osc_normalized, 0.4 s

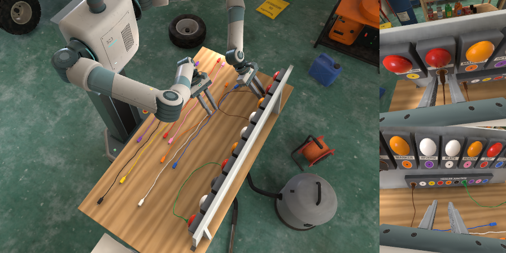R 571 70 211, 68 -18 -71, -25 -97 0, 32. L 745 283 210, 70 0 -71, 0 -100 0, 28. Base. Camera 876 -607 1446, -25 39 -89, 85 52 -2

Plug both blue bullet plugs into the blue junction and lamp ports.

[0.000, 0.000, 0.000, 0.000, 0.000, 0.000, 0.50, -0.046, 0.000, 0.020, 0.000, 0.004, -0.001, 0.56, -0.001, 0.000, 0.001]
